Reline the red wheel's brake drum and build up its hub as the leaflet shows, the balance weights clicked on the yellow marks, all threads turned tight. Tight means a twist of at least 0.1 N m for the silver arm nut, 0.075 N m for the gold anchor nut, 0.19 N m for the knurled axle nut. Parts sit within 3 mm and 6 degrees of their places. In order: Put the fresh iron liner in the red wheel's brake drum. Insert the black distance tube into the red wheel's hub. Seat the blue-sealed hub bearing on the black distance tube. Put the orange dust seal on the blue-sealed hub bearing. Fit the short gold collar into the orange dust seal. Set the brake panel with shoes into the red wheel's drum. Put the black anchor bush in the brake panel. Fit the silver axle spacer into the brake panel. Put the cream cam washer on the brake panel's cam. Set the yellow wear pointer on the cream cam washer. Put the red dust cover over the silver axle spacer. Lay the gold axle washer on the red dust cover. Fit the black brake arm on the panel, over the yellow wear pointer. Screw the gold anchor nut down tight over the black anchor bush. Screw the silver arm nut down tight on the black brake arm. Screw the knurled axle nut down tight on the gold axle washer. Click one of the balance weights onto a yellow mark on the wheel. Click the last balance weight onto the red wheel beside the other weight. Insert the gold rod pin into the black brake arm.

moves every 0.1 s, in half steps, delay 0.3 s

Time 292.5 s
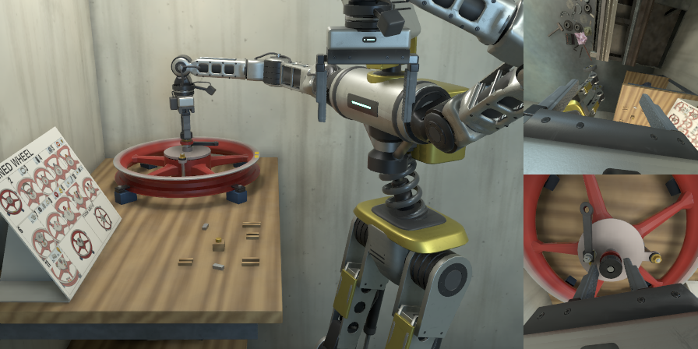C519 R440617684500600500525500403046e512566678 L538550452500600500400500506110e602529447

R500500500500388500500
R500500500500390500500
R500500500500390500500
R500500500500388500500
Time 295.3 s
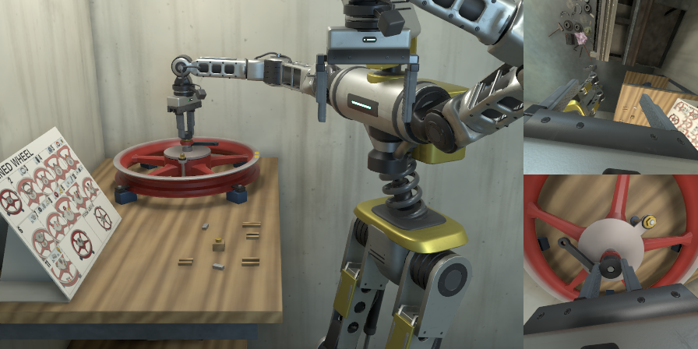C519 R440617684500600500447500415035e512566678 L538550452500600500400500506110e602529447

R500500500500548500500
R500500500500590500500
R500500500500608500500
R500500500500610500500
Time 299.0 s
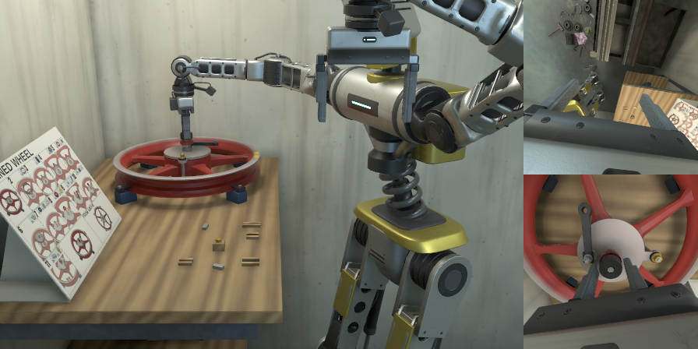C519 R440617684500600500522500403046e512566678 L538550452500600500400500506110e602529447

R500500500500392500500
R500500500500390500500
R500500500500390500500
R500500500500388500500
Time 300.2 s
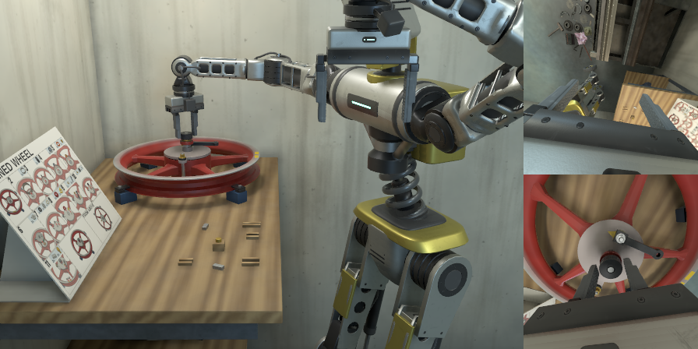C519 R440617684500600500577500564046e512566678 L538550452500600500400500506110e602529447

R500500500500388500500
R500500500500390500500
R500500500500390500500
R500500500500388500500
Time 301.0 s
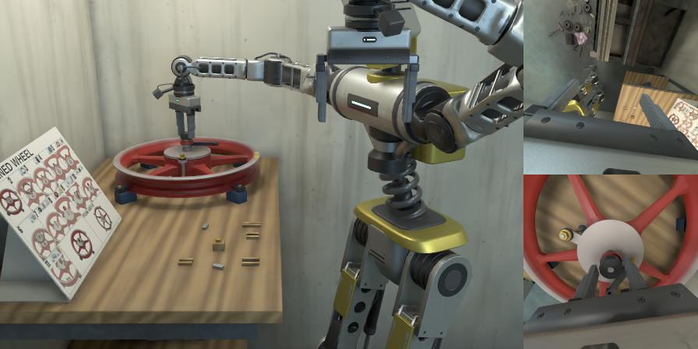C519 R440617684500600500427500568046e512566678 L538550452500600500400500506110e602529447

R500500500500388500500
R500500500500390500500
R500500500500390500500
R500500500500396500500
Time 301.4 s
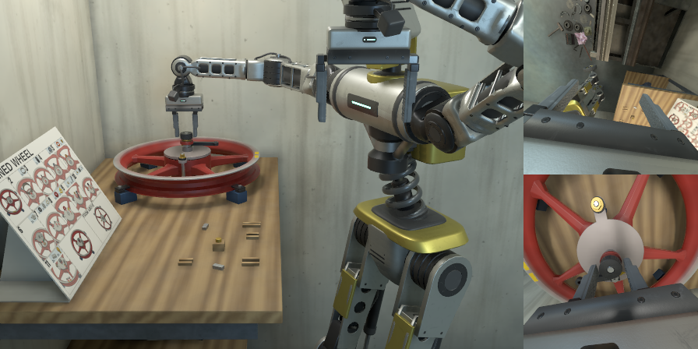C519 R440617684500600500400500491046e512566678 L538550452500600500400500506110e602529447

R500500500500436500500
R500500500500478500460
R500500500500496500460
R500500500500500500465
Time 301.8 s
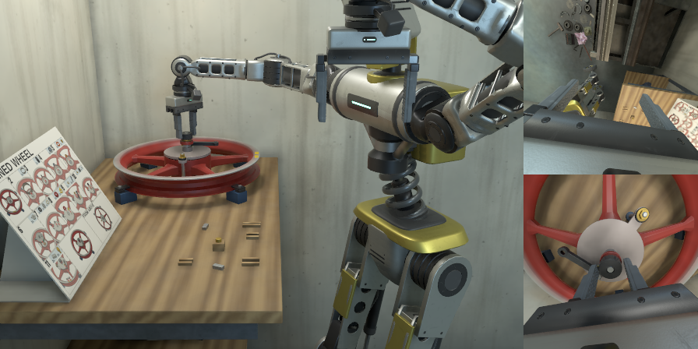C519 R440617684500600500439500421046e512566678 L538550452500600500400500506110e602529447

hold
R500500500500508500500
R500500500500548500500
R500500500500590500500
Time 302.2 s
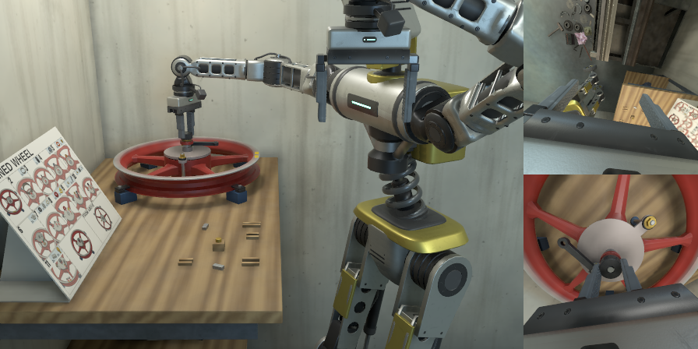C519 R440617684500600500447500415035e512566678 L538550452500600500400500506110e602529447

R500500500500608500500
R500500500500610500500
R500500500500610500500
R500500500500610500500
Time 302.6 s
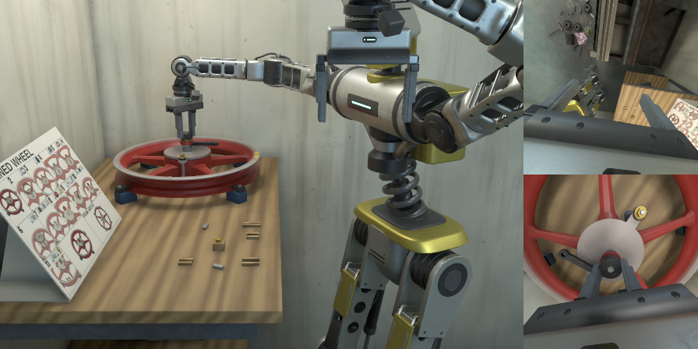C519 R440617684500600500421500438035e512566678 L538550452500600500400500506110e602529447

R500500500500612500500
R500500500500612500500
R500500500500612500500
R500500500500612500500
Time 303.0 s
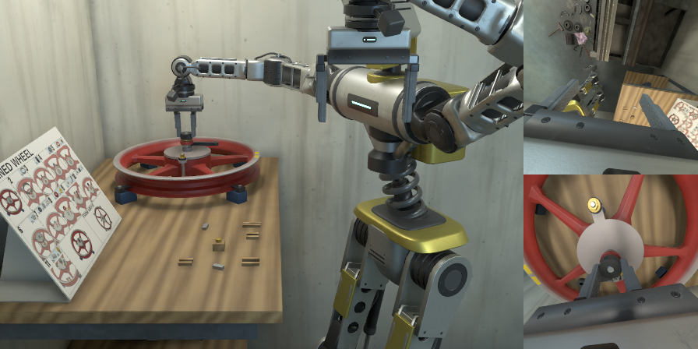C519 R440617684500600500400500507035e512566678 L538550452500600500400500506110e602529447

R500500500500610500500
R500500500500610500500
R500500500500612500500
R500500500500612500500
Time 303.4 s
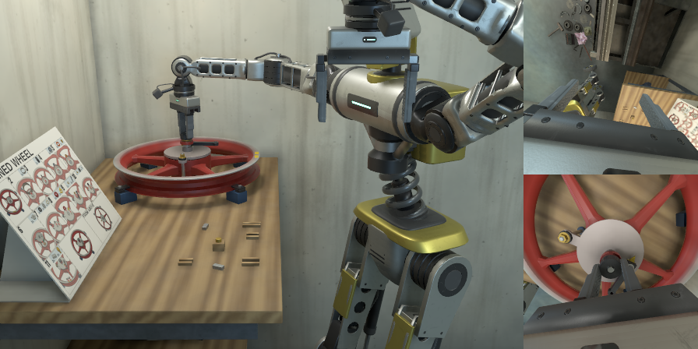C519 R440617684500600500448500585035e512566678 L538550452500600500400500506110e602529447

R500500500500612500500
R500500500500612500500
R500500500500610500500
R500500500500610500500
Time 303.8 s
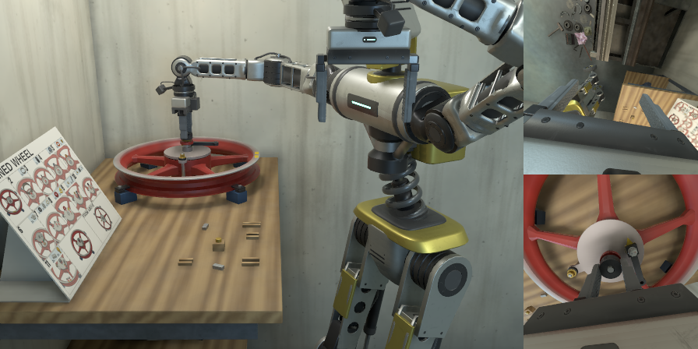C519 R440617684500600500529500596035e512566678 L538550452500600500400500506110e602529447

R500500500500612500500
R500500500500612500500
R500500500500610500500
R500500500500610500500
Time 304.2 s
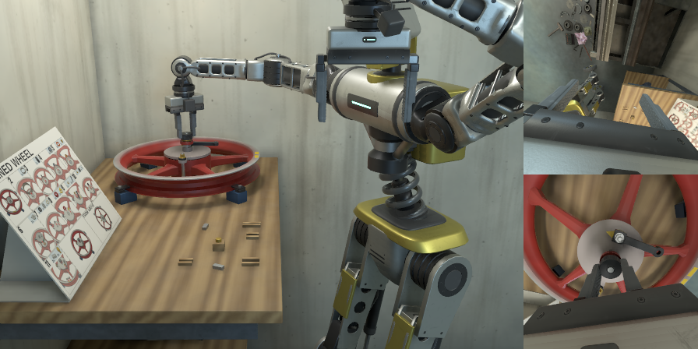C519 R440617684500600500586500551035e512566678 L538550452500600500400500506110e602529447

R500500500500612500500
R500500500500612500500
R500500500500612500500
R500500500500604500500
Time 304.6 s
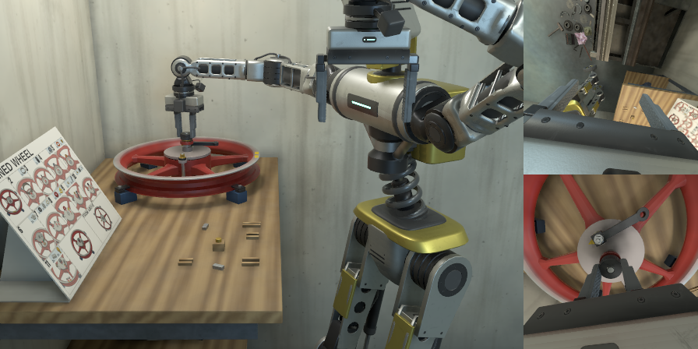C519 R440617684500600500592500460035e512566678 L538550452500600500400500506110e602529447

R500500500500564500500
R500500500500522500500
hold
hold
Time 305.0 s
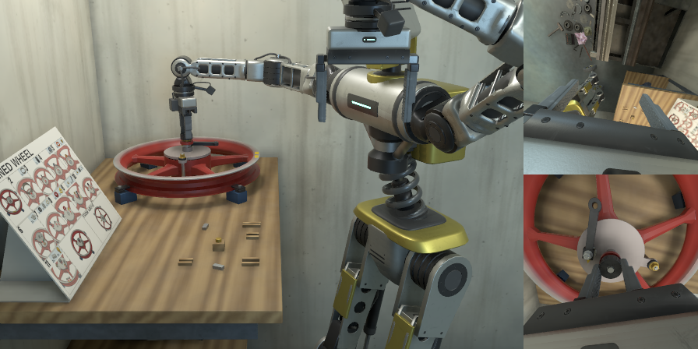C519 R440617684500600500532500405035e512566678 L538550452500600500400500506110e602529447

R500500500500500500511
hold
hold
hold
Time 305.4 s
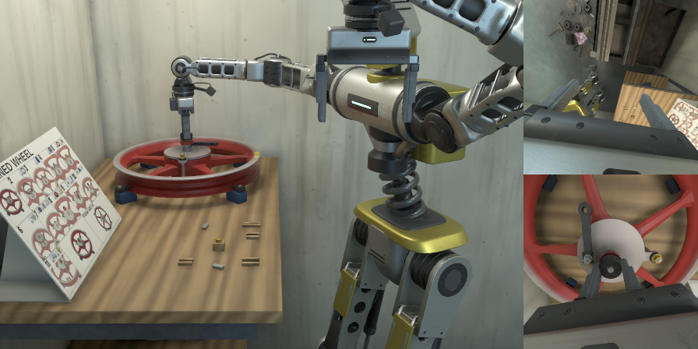C519 R440617684500600500523500403035e512566678 L538550452500600500400500506110e602529447

R500500500500474500500
R500500500500430500500
R500500500500400500500
R500500500500390500500
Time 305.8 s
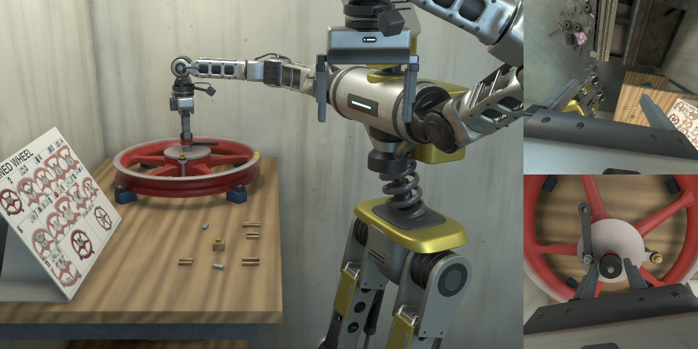C519 R440617684500600500523500403046e512566678 L538550452500600500400500506110e602529447

R500500500500388500500
R500500500500388500500
R500500500500390500500
R500500500502390501500
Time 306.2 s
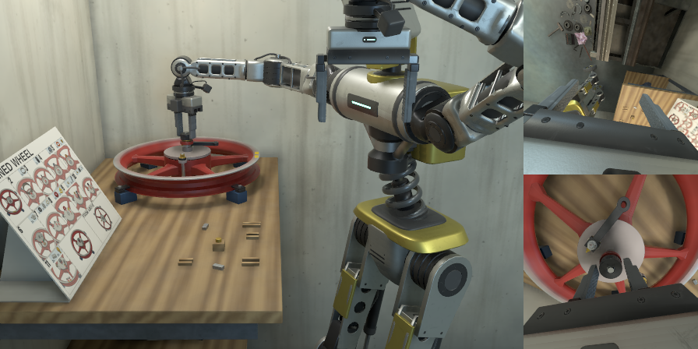C519 R440617684500600500578500437046e511566678 L538550452500600500400500506110e602529447

R500500500500388500500
R500500500500388500500
R498500499500390500500
R500498500500390500500
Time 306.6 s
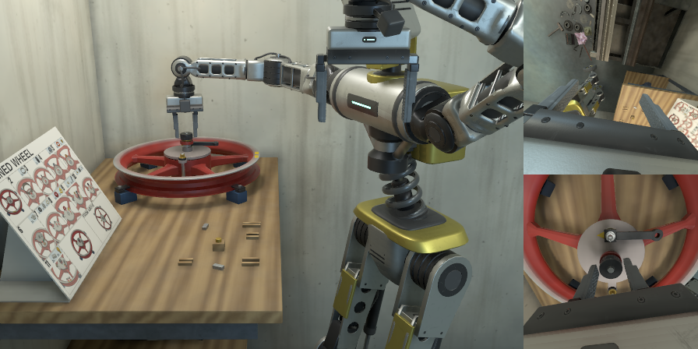C519 R440617684500600500596500527046e512566678 L538550452500600500400500506110e602529447

R500500500500388500500
R499500502500388500500
R500500500500390500500
R500500500500390500500
